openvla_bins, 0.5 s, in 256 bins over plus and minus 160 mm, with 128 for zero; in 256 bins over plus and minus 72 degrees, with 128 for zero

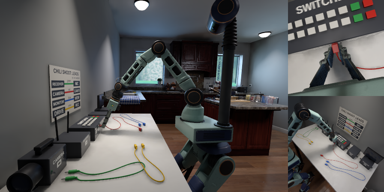R -274 195 981, -42 91 6, -8 -10 99, 20. Base. Camera 352, 2 -100 -10

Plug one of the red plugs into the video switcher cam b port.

128 128 128 128 128 128 72 128 128 128
